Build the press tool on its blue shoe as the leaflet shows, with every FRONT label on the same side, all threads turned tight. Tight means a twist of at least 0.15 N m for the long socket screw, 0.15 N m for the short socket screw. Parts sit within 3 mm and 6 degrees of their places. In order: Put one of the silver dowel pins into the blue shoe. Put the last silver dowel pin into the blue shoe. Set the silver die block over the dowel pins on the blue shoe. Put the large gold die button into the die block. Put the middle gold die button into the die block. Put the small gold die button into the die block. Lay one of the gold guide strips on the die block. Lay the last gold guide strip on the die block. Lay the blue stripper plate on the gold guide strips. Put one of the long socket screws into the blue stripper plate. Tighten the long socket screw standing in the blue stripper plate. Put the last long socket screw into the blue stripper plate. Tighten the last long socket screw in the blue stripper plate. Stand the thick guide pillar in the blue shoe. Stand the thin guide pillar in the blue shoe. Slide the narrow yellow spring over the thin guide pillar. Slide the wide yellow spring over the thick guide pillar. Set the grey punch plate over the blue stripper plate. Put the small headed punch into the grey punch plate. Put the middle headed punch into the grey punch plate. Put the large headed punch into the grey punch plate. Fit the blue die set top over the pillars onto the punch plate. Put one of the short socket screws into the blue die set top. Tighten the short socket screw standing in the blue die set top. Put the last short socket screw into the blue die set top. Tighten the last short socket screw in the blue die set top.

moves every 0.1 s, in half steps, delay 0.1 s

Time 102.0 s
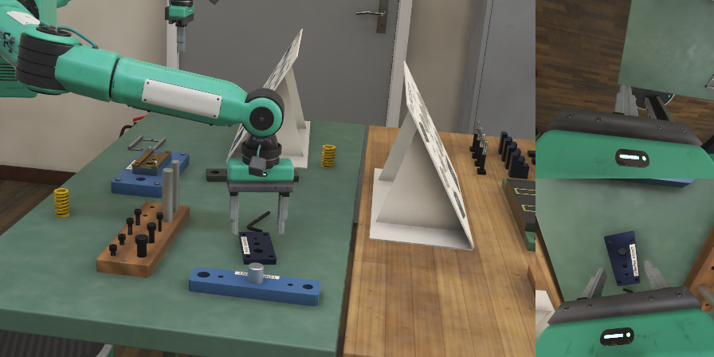C520 R505639559500600500401500488071e413567568 L445604797500600500486500401000e384556869

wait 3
R500496502
hold
hold
R498498502
hold
R498498502
R498508502
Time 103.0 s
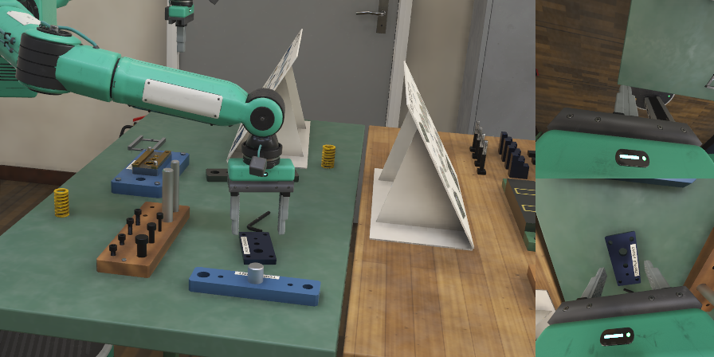C520 R505639559500600500401500488071e414568568 L445604797500600500486500401000e384556869

R496518502
R496526502
R496526502500500502500
R498522502
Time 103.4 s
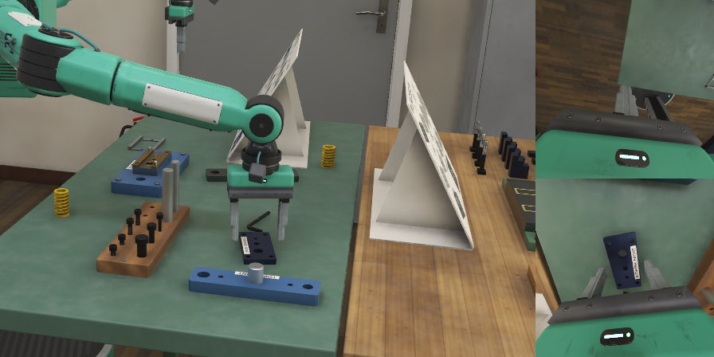C520 R505644559500600499401500488071e415569569 L445604797500600500486500401000e384556869

R498516502
R498508502
hold
hold
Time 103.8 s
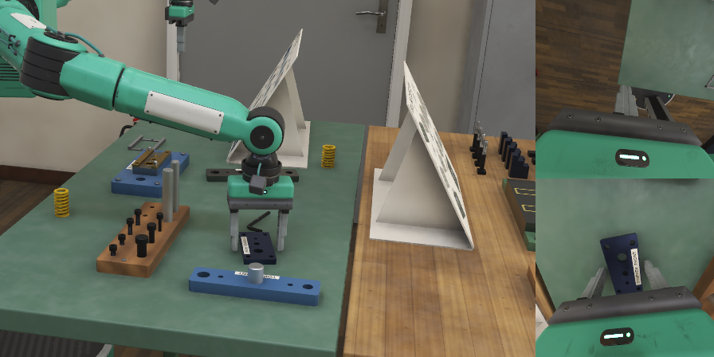C520 R505647559499600500401499488071e415570569 L445604797500600500486500401000e384556869

R498496500500500498460
R498498500500500498460
R496498502500500500460
R498498502500500500490
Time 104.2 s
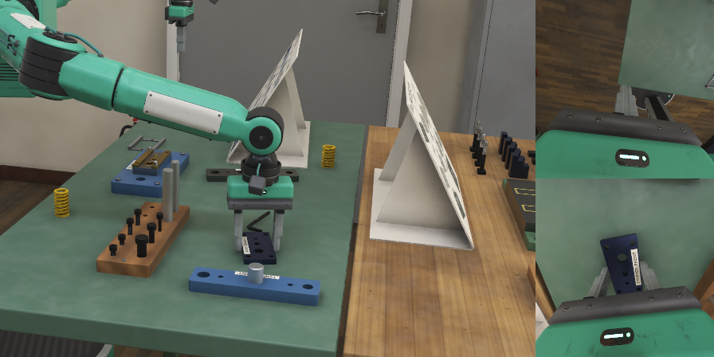C520 R505647559500600500401500488056e415570569 L445604797500600500486500401000e384556869

R498498502500500500490
R498498502500500500490
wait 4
R498480502
R496462506
R492440526500502500500e490478494
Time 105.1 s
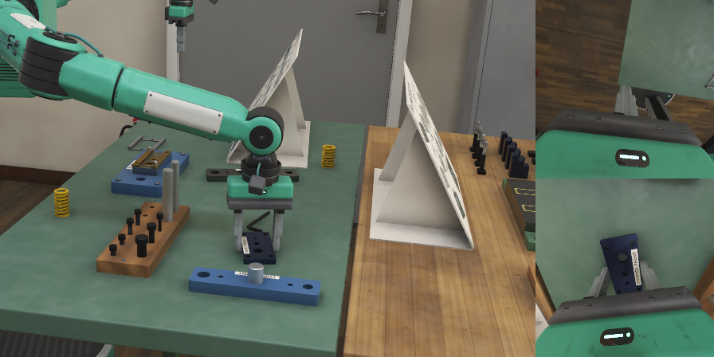C520 R505645559500600500401500488056e414569568 L445604797500600500486500401000e384557869

R485430552500504500500e486476490
R479444578500506500500e484484488
R475466594500506500500e486494494
R475478604500506500500e490494498
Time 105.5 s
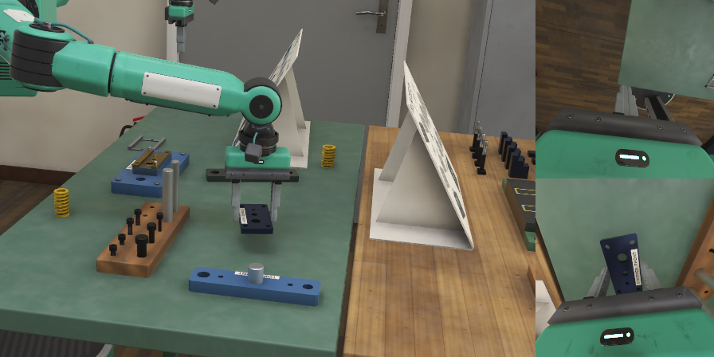C520 R502635571500600499400500492056e410566566 L444604798500600500486500401000e384556869

R471482604500508500500e494494498
R465480602502508500500
R459480600502508500500
R455480598502508500500
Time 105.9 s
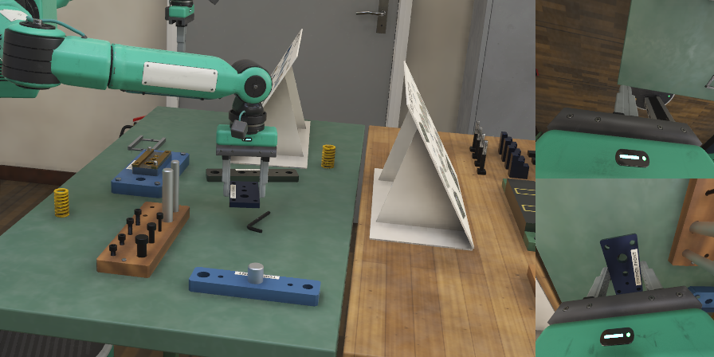C520 R496631592500600500400500497056e407565565 L445604797500600500486500401000e384557869

R451480595500506500500
R445480591500506500500
R439480589500508500500
R433482585502508502500
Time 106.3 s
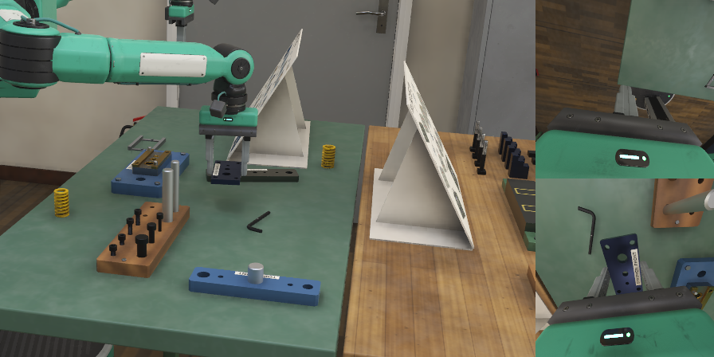C520 R486628612500600499400500502056e406565564 L445604797500600500486500401000e384557869

R429482581502508502500e500492502
R425482577500508500500
R421482573500508500500
R417482569500506502500
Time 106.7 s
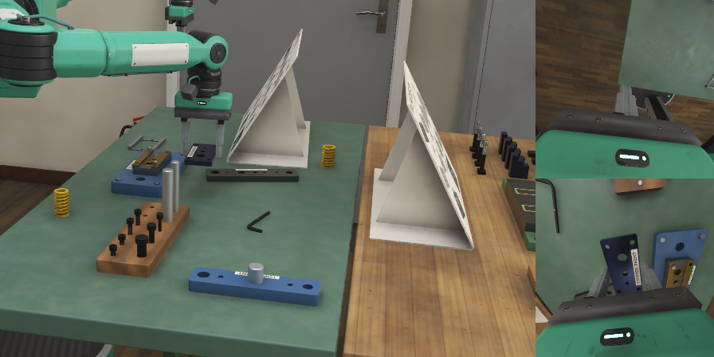C520 R471625629500600500400500508056e405564564 L445604798500600500486500401000e384557869

R415482565502506502500
R413486563502508500500
R417494559500508500500
R436516545
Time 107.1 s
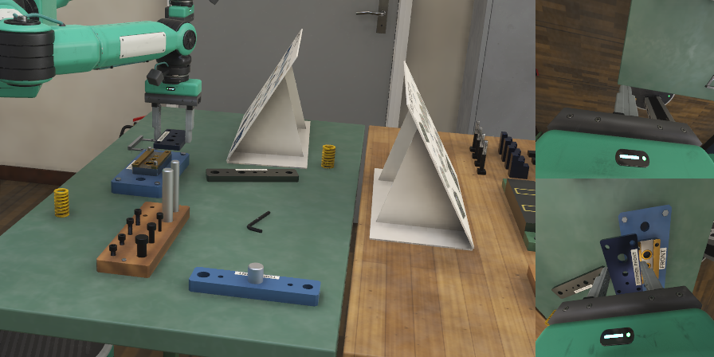C520 R454623642501600500401501514056e405564564 L445604798500600500486500401000e384557869

R458538530500502502500
R478540514
R492528506
R496512502
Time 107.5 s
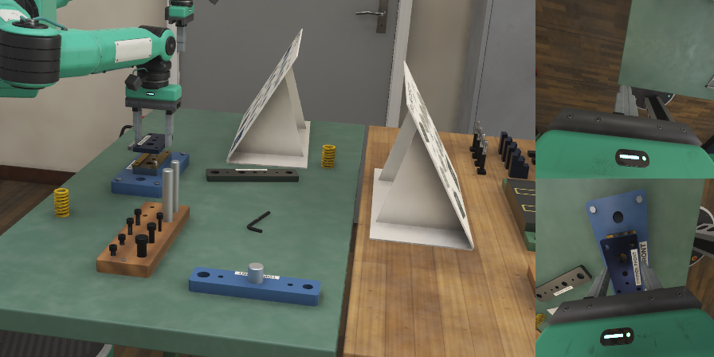C520 R446630647500600500401500515056e407566564 L445604798500600500486500401000e384557869

hold
R498496500
hold
hold
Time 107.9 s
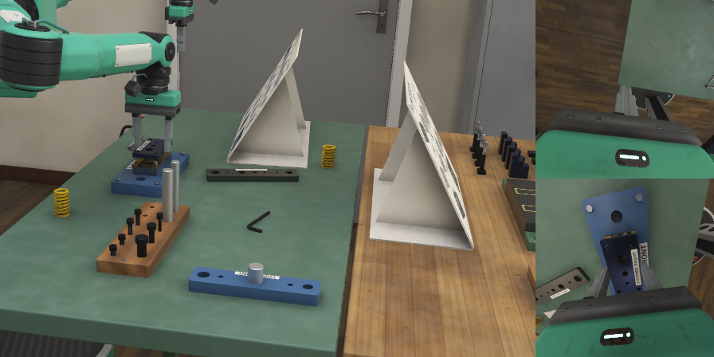C520 R446631647500600500401500515056e407566564 L445604798500600500486500401000e384557869

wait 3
R498496500
hold
hold
R496504500502500500500
R494512500e496498500
R496514500e502500500
R498512500e504500500
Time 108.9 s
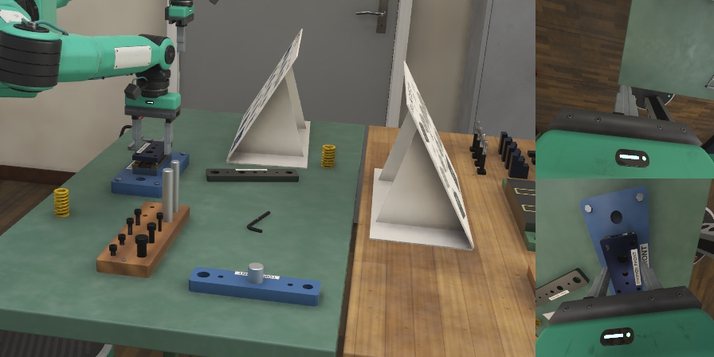C520 R446633647500600501401499515056e406566564 L445604798500600500486500401000e384556869

R498506500e504502500
Re502500500
hold
hold
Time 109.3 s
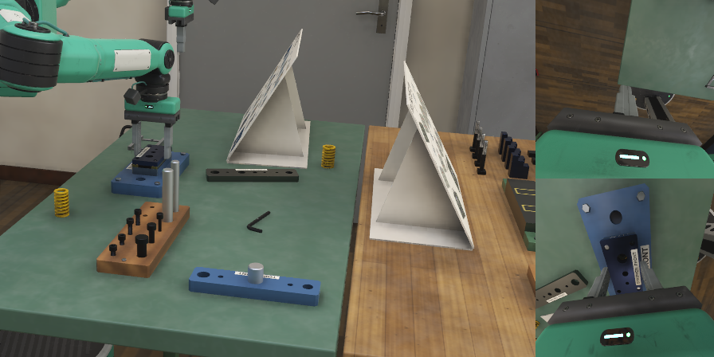C520 R446635647500600501401500515056e406566564 L445604798500600500486500401000e384556869

R498502500500500500510
R498502500500500500508
hold
hold
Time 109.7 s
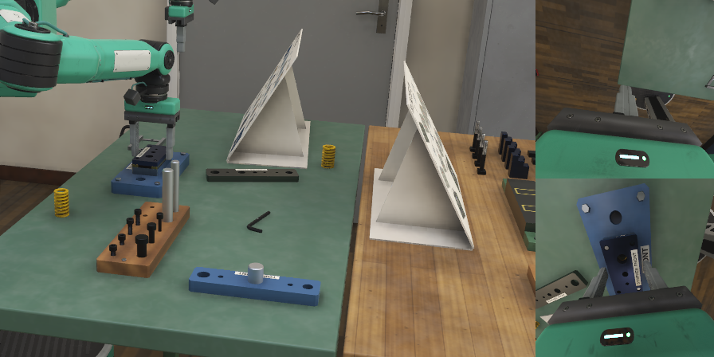C520 R446635647500600501401500515066e406566564 L445604798500600500486500401000e384556869

R498494500
R496478500
R496460496
R498442474500498500500
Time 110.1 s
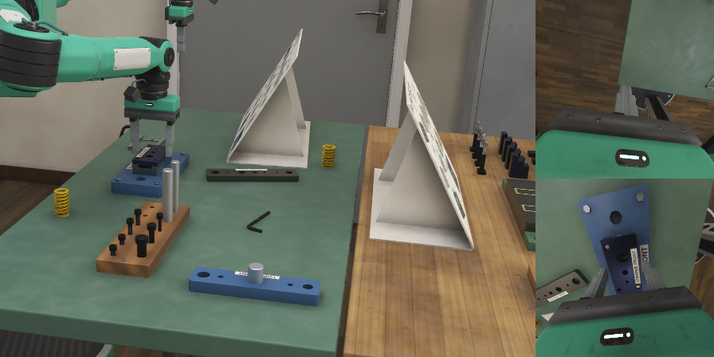C520 R446631647500600501401500515064e405565564 L445604798500600500486500401000e384556869

R501432448500496500462
R501448418500494500500
R501470398500492500500
R501480388500490500500
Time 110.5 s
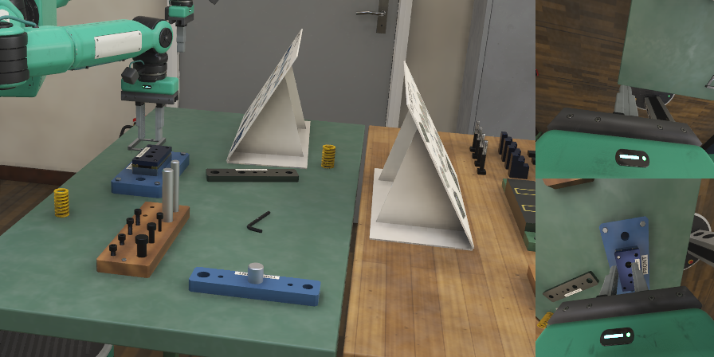C520 R446621631500600501401500511026e389566558 L445604798500600500486500401000e384556869

R503482388498490500500
R503482390498492500500e424514491
R503482390498492500500e432518495
R503482390498490500500e444518497
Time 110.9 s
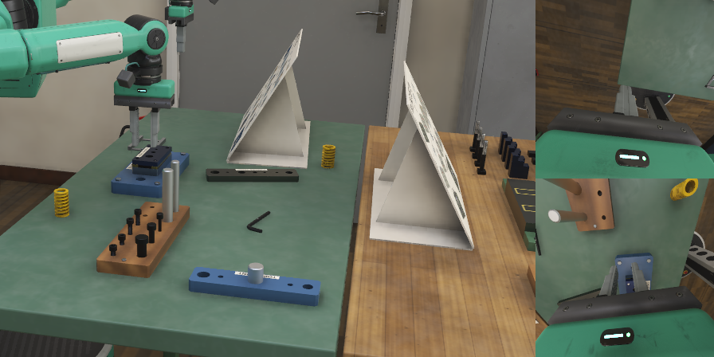C520 R447617607500600501400500504026e371569555 L445604798500600500486500401000e384557869

R501482390498490500500
R501482390498490500500
R503482390498490500500
R503482390498492500500
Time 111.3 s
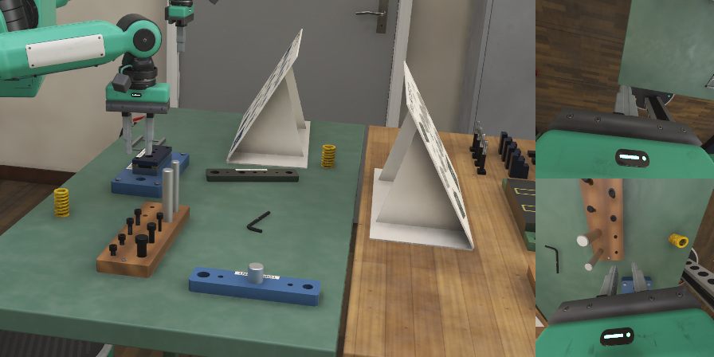C520 R448614584500600501400500496026e361570555 L445604798500600500486500401000e384556869

R503488390498492500500e486508502
R503510398498492500500
R503536410498492500500
R501558438498494500500
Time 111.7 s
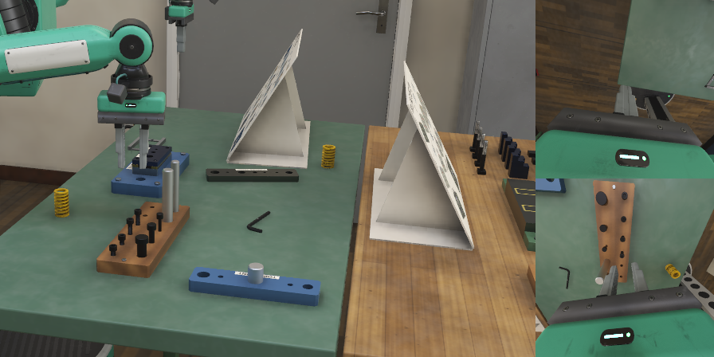C520 R449616562499600500400499491026e357571555 L445604797500600500486500401000e384556869

R500564470
R500554492
R498538498
R498518502
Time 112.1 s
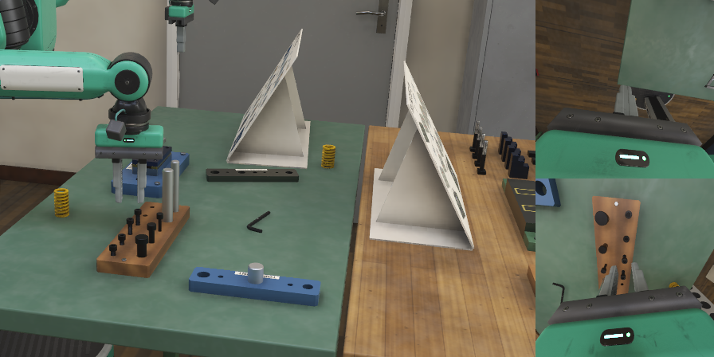C520 R449628557499600500401499489026e357570555 L445604797500600500486500401000e384556869

R498504502
hold
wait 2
R498508502500500498500e502506500
R498518502e500506500
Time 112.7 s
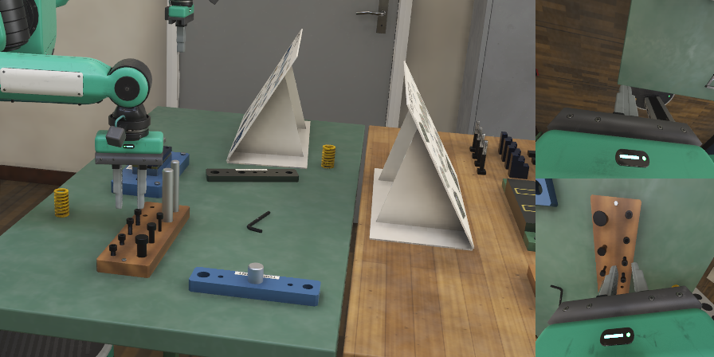C520 R449630557500600500401500489026e357571555 L445604797500600500486500401000e384556869

R498524502e502504500
R498524502
R498522502
R498516502
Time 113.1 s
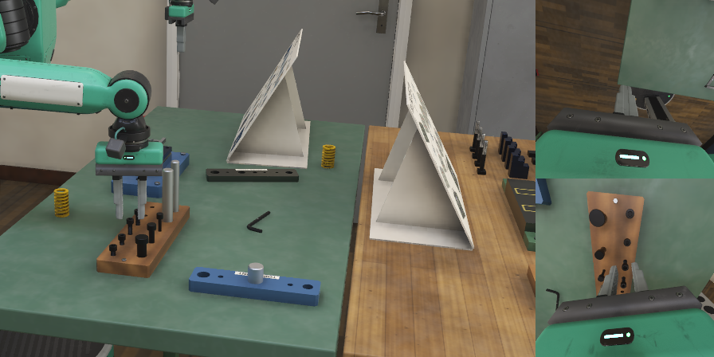C520 R449635557500600500401500489026e357571555 L445604797500600500486500401000e384556869

R498506502
R498500502
hold
R498498502500500500474
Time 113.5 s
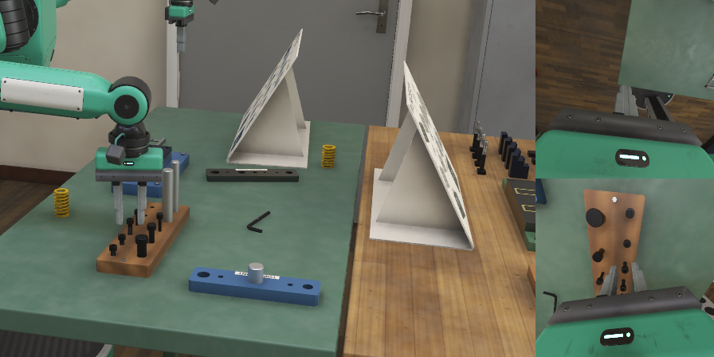C520 R449636558500600500401500489026e357571555 L445604797500600500486500401000e384556869

hold
hold
hold
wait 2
R498478502
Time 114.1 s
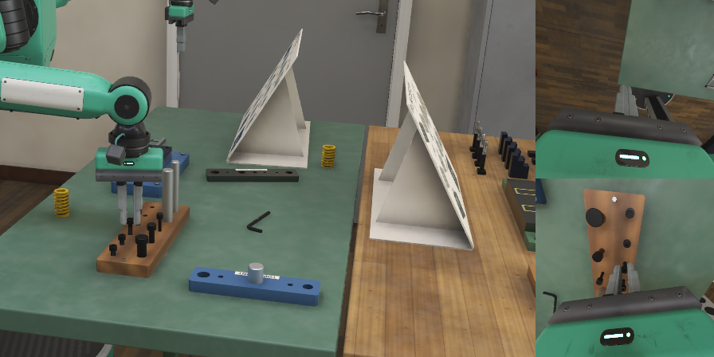C520 R449636558500600500401500489012e357571555 L445604797500600500486500401000e384556869

R498458504500498498500
R498438516500490498500
R498428534500480500500
R499440570500458502500e512502498
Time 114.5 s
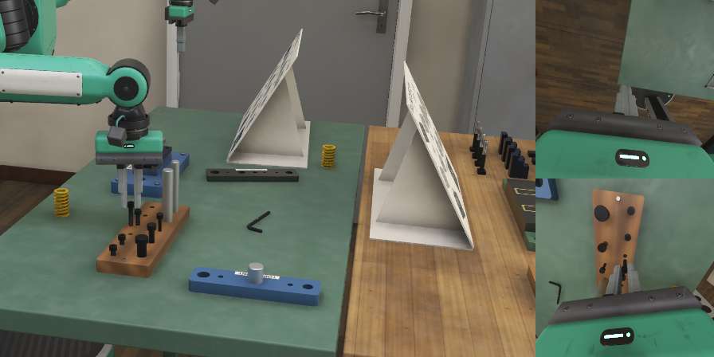C520 R449625561501600500402501482012e356571555 L445604797500600500486500401000e384556869

R501462604500436502500e524502498
R503478624498424500500e534498498
R503482628500422500500e544492498
R501486626502422500500e554490501
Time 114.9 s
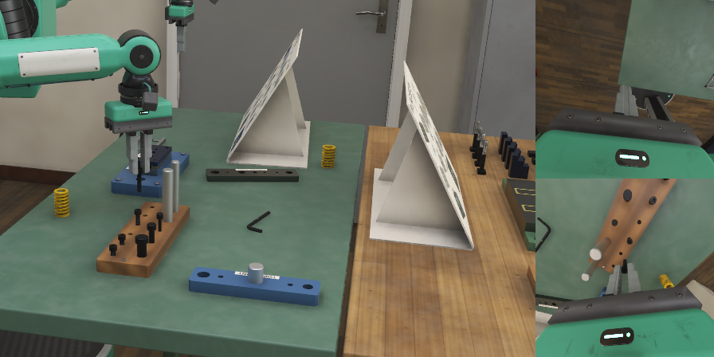C520 R450619585500600499423500436012e362570555 L445604798500600500486500401000e384557869

R503484626502422500500e562488501
R503486626500422500500e576486505
R503486628500422500500
R501484626500422502500
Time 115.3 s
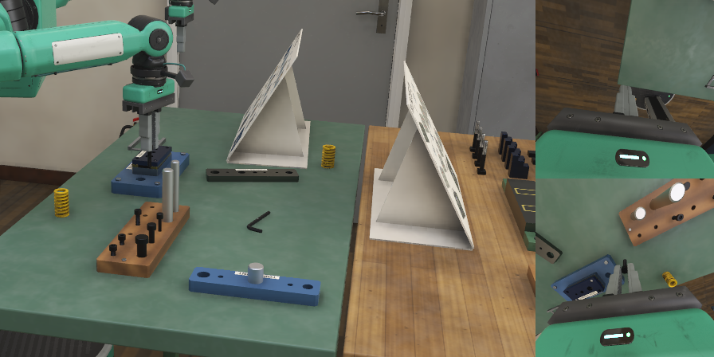C520 R451616611500600500470500405012e377567556 L445604798500600500486500401000e384557869

R501484626500422502500
R503486626502424500500
R503486626502424500500e614474537
R501488622502424500500e615468549
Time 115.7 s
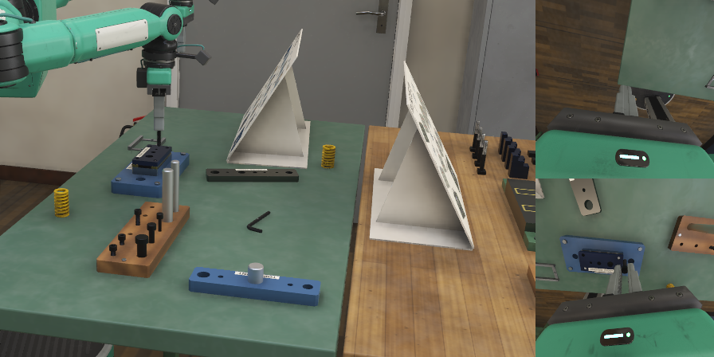C520 R452614638500600500526500404012e400563561 L445604798500600500486500401000e384556869

R501492614500430500500
R501516588500446500500
R499538558502464500500
R498544526502482500500
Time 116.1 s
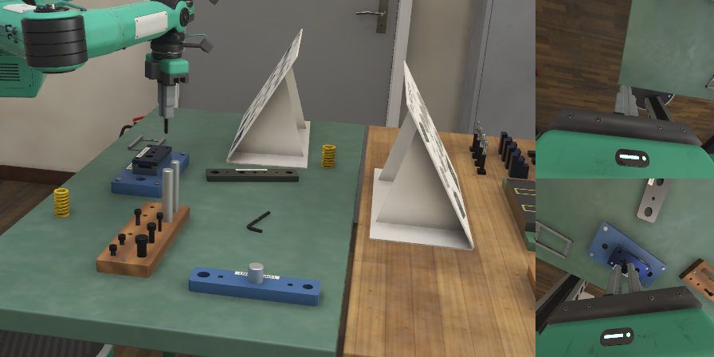C520 R453617657499600500563500422012e418560571 L445604798500600500486500401000e384557869

R498534506
R498518500
hold
hold
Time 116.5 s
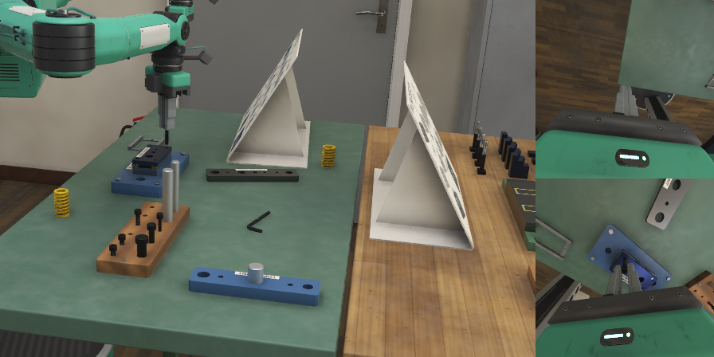C520 R452622658499600500565500424012e419561572 L445604798500600500486500401000e384557869

hold
hold
R500504500
R500512500
R500514500
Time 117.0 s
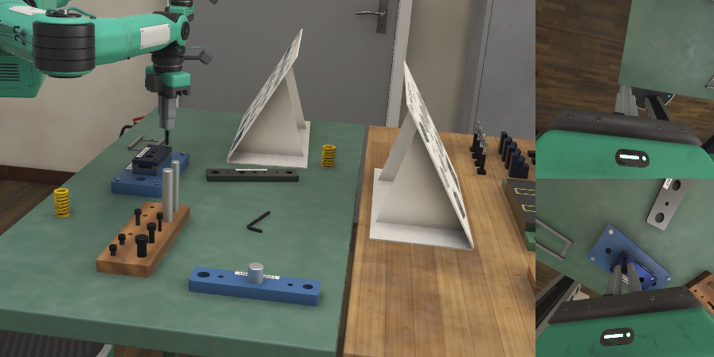C520 R453623658500600500565500424012e419562572 L445604798500600500486500401000e384557869

R498512500
R498506500
hold
hold
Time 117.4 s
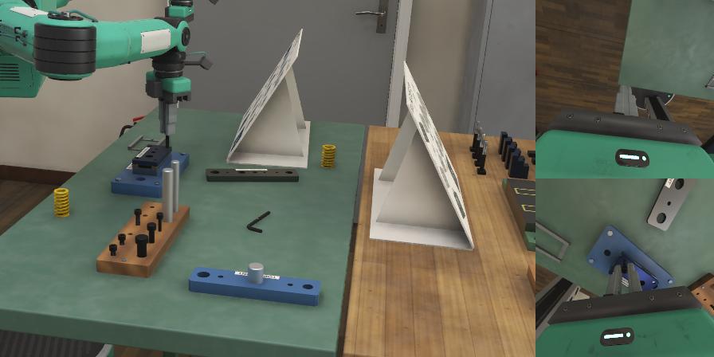C520 R453625658500600500565500424012e419562572 L445604798500600500486500401000e384557869

hold
R498508498
R498520498
R498526500
R498524500
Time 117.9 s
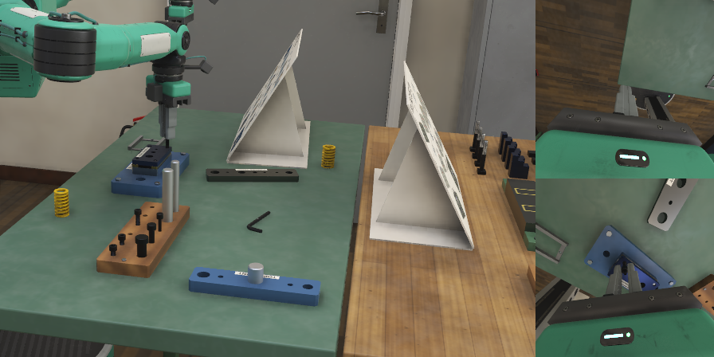C520 R453628658499600500565500424012e420564572 L445604798500600500486500401000e384557869

R498518500
R498512500
R498506500
hold
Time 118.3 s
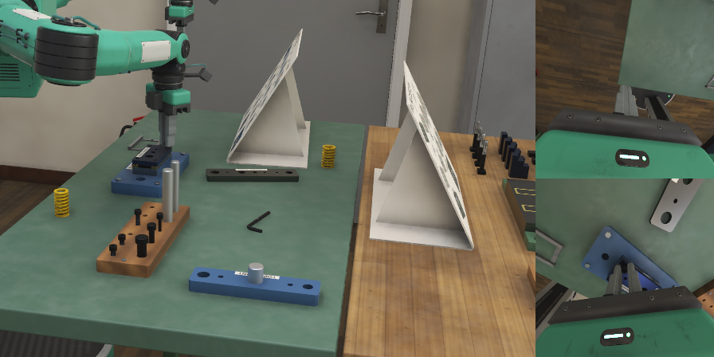C520 R453632658499600500565500424012e420565572 L445604798500600500486500401000e384557869

hold
R498498500500536500500
R498498500500574500500e504496504
R498498500500598500500
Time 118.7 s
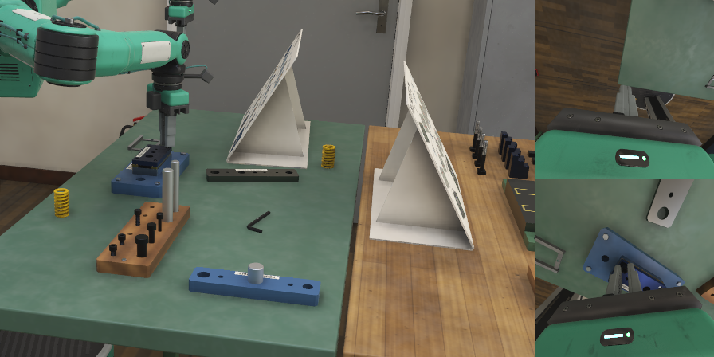C520 R453632658499600500543500410012e420565572 L445604798500600500486500401000e384556869

R498498500500612498500
R498498500500618498500
R498498500500620500500e500498500
R498498500500620500500
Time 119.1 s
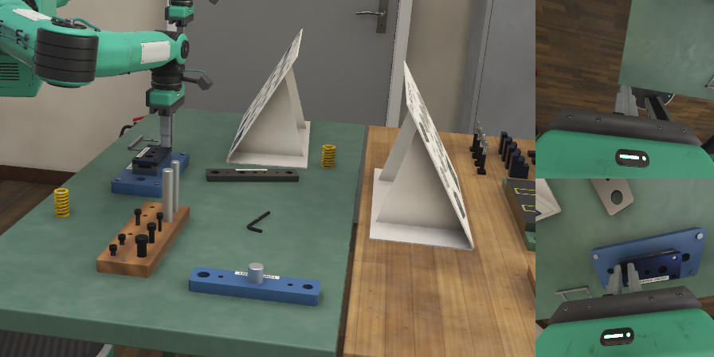C520 R453632658500600500461500408012e420565572 L445604798500600500486500401000e384556869

R500498500500620500500
R500498500500620500500
R500498500500620498500e502496502
R498498500500620498500
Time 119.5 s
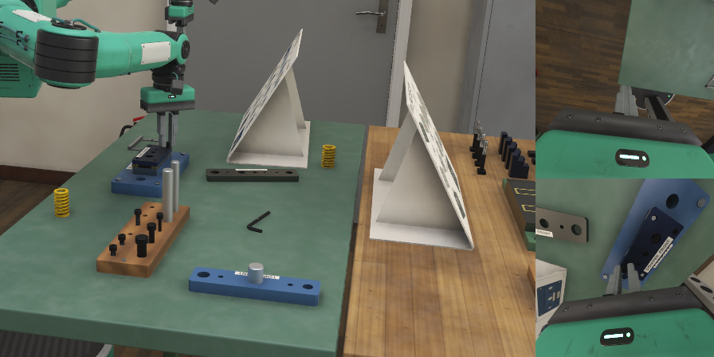C520 R453632658500600500404500471012e420565572 L445604798500600500486500401000e384557869

R498498500500620500500
R498498500500620500500
R498498500500620498500
R500498500500620498500e504500502
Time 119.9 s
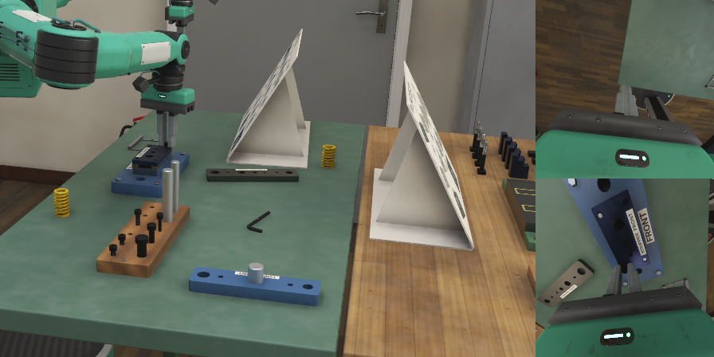C520 R453632658500600500417500556012e420566572 L445604798500600500486500401000e384557869

R500498500500620500500
R500498500500620500500
R498498500500620500500e504500500
R498498500500620500500
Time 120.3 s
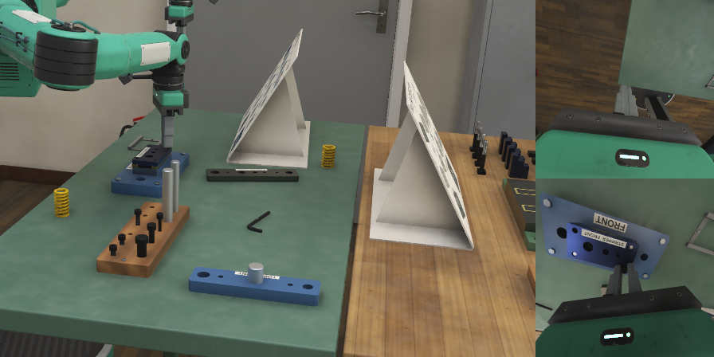C520 R453632658499600500490500599012e420566572 L445604798500600500486500401000e384556869

R498498500500620500500
R498498500500620500500e504500502
R498498500500620500500
R500498500500620500500
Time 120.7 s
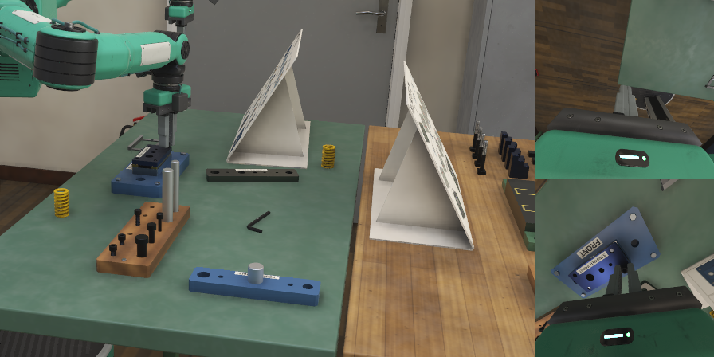C520 R453632658500600500570500571012e420567572 L445604798500600500486500401000e384556869

R498498500500618500500
R498496500500606500500e504496502
R498496500500588500500
R498496500500552500500
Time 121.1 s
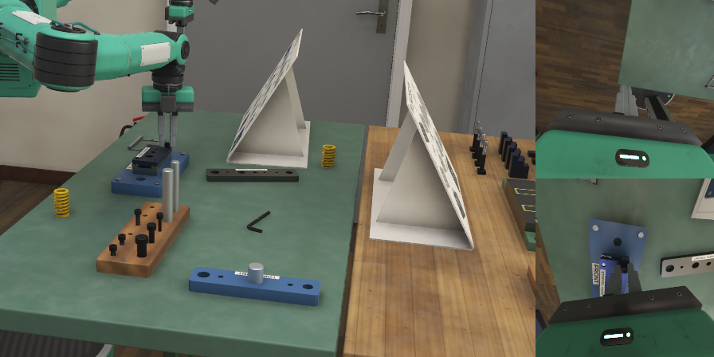C520 R453632658500600500600500502012e419567572 L445604798500600500486500401000e384556869

R498496500500520500510
R498496500500504500506
R498498500500494500500
R498500500500464500500
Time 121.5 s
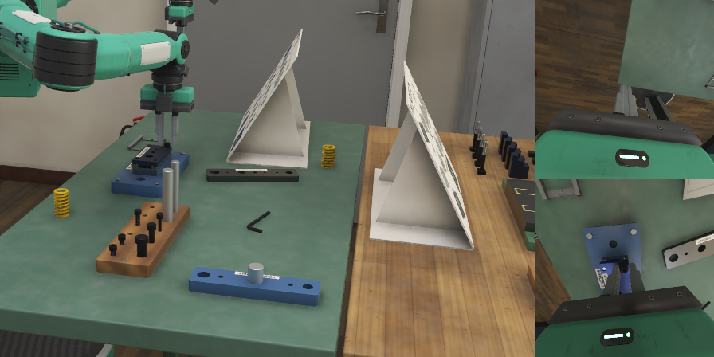C520 R453632658500600500600500495018e419567572 L445604798500600500486500401000e384556869

R498500500500430500500
R498498500500404500500
R498498500500388500500e504494500
R498498500500382500500
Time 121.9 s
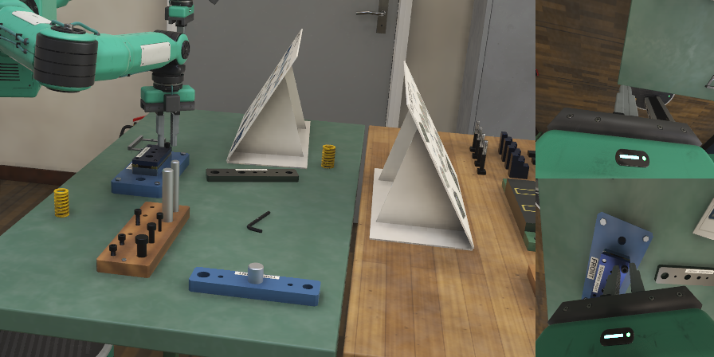C520 R452632658499600500583501556018e420567572 L445604798500600500486500401000e384556869

R500498500500380498500
R498500500500380500500
R498498500500380500500e504496500
R498498500500380500500
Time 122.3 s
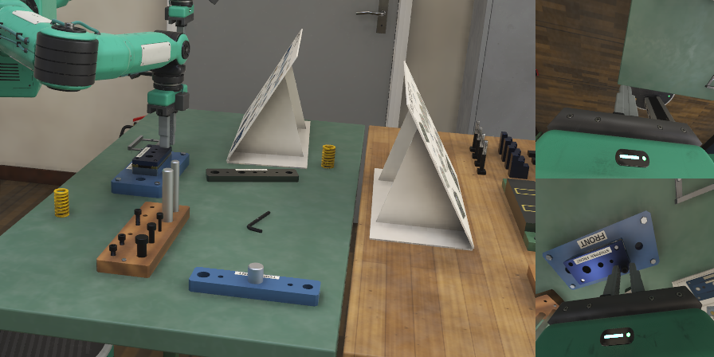C520 R453632658499600500510500600018e420567572 L445604798500600500486500401000e384556869

R498498500500380498500
R498498500500380500500e502496500 Le502498498
R498498500500380500500
R498498500500380500500
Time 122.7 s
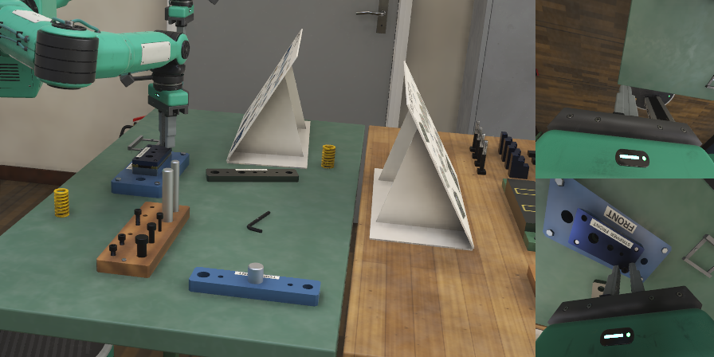C520 R453632658500600500430500571018e420566572 L445604798500600500486500401000e384556869

R498498500500380500500e500496498
R498498500500380500500
R498498500500380500500
R498500500500380500500
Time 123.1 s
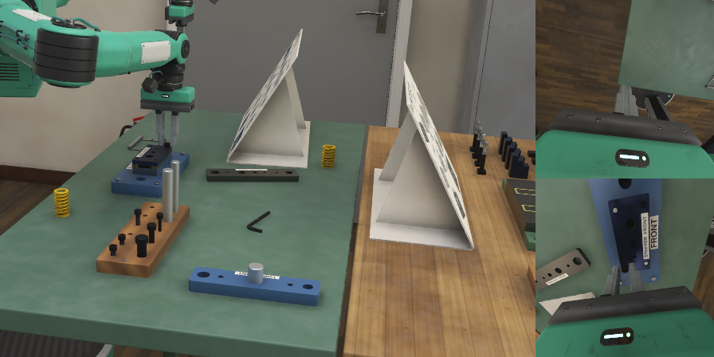C520 R453632658500600500400500491018e420566572 L445604798500600500486500401000e384556869

R498500498500380500500e500496502
R498498500500380500500 Le502504500
R498498500500380500500
R498500500500380500500e502498502
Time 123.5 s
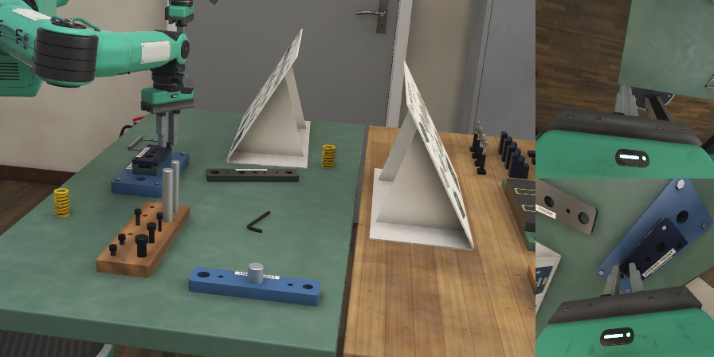C520 R453632658500600500444500417018e420566572 L444604798500600500486500401000e384556869

R498498500500380500500
R498498500500380500500
R498498500500382500500e504496502 Le502500498
R498498500500392500500
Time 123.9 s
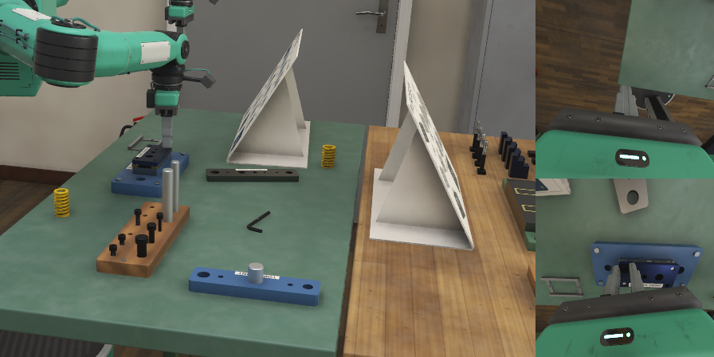C520 R453632658500600501527501404018e420565572 L445604798500600500486500401000e384556869

R498498500500412500500
R498498500500448500500
hold
hold
